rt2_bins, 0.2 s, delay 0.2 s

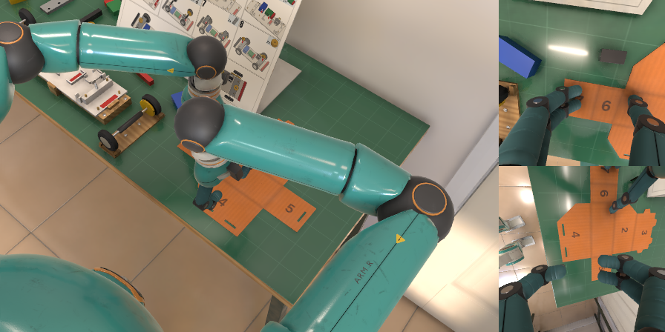R 433 -59 110, 24 -7 -97, 94 -25 25, 40, tips 0 -29 130, 12 28 131, -12 28 131. L 568 63 20, 2 7 -100, -15 -99 -8, 67, tips 0 76 145, 12 -8 146, -12 -8 146. Base. Camera 13 -244 869, 52 18 -84, 40 -92 5

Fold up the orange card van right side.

0 123 131 122 127 124 128 174 128 128 128 128 128 128 128 128 128 126 128 128 128 128 128 122 128 128 128 128 128 128 128 128 128 128 128 128
